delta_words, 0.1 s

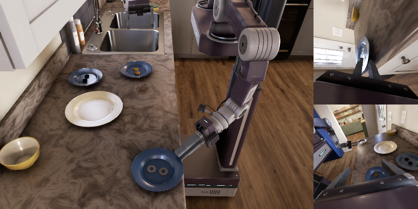R -81 434 1184, 8 47 -88, -100 7 -5, 110. L 80 635 527, -78 38 -51, 31 93 21, 20. Camera 665, 0 62 78, 100 0 0

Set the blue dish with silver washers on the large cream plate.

R left 1 tipaway 0 L left 12 down 1 near 7 ccw 1
